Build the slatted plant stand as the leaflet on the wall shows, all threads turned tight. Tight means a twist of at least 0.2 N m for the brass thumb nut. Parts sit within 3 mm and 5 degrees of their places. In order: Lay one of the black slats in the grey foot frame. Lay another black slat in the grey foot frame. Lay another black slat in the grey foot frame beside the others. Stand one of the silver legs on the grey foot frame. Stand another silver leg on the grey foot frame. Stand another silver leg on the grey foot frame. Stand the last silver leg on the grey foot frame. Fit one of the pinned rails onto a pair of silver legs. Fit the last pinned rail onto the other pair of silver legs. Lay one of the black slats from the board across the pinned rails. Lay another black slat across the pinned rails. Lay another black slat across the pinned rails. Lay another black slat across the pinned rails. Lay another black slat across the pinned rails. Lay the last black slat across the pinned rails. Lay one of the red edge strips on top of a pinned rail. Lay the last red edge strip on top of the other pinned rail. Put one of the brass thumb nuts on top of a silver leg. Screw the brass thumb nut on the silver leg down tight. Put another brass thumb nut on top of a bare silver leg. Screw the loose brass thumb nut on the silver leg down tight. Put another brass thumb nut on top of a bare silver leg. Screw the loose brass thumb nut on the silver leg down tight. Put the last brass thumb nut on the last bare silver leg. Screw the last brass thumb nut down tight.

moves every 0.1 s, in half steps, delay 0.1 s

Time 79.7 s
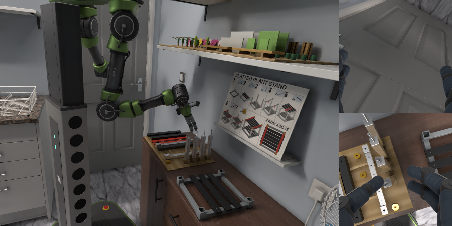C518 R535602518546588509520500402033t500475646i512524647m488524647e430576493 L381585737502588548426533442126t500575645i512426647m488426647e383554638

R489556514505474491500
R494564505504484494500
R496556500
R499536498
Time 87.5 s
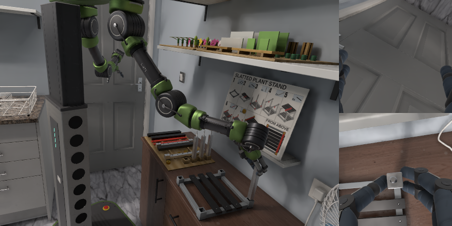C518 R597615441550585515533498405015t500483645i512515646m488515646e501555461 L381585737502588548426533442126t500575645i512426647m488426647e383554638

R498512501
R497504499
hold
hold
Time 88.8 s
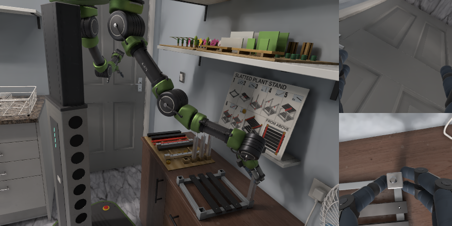C518 R597624441550585515532498405015t500483645i512515646m488515646e503553460 L381585737502588548426533442126t500575645i512426647m488426647e383554638

Rt500498500i500502500m500502500
Rt500497500i500503500m500503500
Rt500496500i500504500m500504500
Rt500494500i500506500m500506500
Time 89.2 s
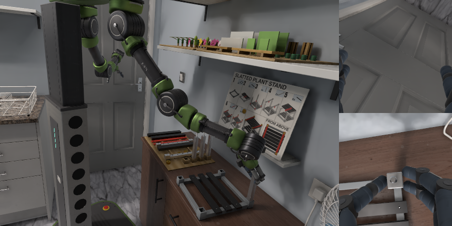C518 R597624442550585515532498405021t500480645i512518647m488518646e503553460 L381585737502588548426533442126t500575645i512426647m488426647e383554638

Rt500496500
Rt500497500
Ri500502500m500502500
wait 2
R492488497
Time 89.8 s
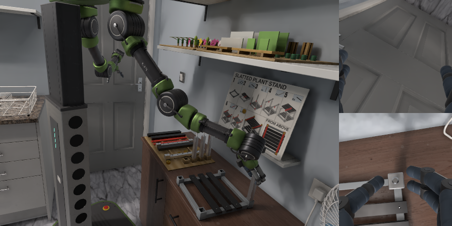C518 R597624442550585515532498405032t500475645i512524647m488524646e503553460 L381585737502588548426533442126t500575645i512426647m488426647e383554638

R485476496
R477462493
R466454493
R453462497499500498500
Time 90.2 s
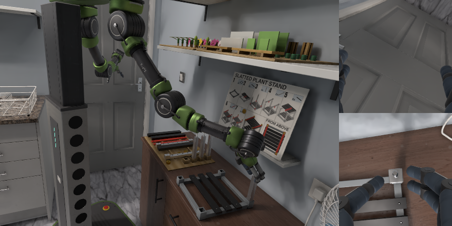C518 R594620441550585515532498405032t500475645i512524647m488524646e501556461 L381585737502588548426533442126t500575645i512426647m488426647e383554638

R436476509500498496500
R424490537
R417496564500496496500
R415500589
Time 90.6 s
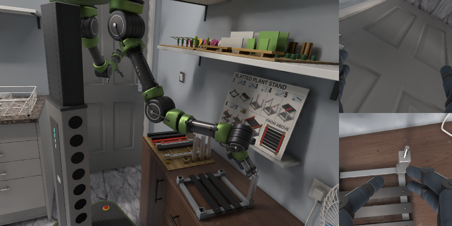C518 R582616445552584515533497406032t500475645i512524647m488524646e487566468 L381585737502588548426533442126t500575645i512426647m488426647e383554638

R418502604502496499500
R422500608503498503500
R425500611503496503500
R425498611
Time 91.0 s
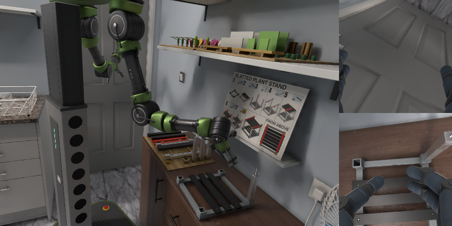C518 R570616462551584516534497406032t500475645i512524647m488524646e475573478 L381585737502588548426533442126t500575645i512426647m488426647e383554638

R425498611503496503500
R424496609
R424494609
R424494609503498501500
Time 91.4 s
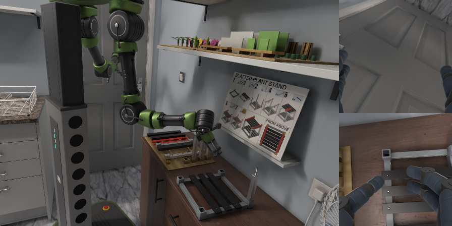C518 R556616483550585518536499407032t500475645i512524647m488524646e456578490 L381585737502588548426533442126t500575645i512426647m488426647e383554638

R425492611503496501500
R430492611
R436492615
R448492618503496501500
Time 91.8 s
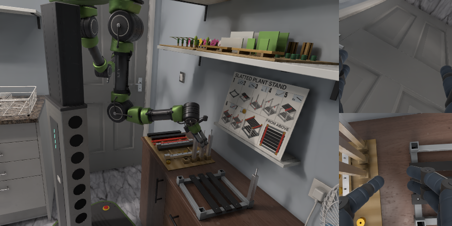C518 R544614503549585519537499407032t500475645i512524647m488524646e440578495 L381585737502588548426533442126t500575645i512426647m488426647e383554638

R462494619
R480498601502496499500
R494502578
R504506547
